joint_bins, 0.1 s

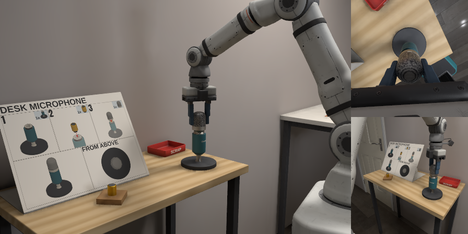R joints 10 23 98 0 60 -149, 577 -96 962, -1 0 -100, -66 -75 1, 46. Torso joints 417. Camera -43 1060 1236, 52 -83 -19, -85 -53 0

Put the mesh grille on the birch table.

128 127 128 128 128 128 85 128
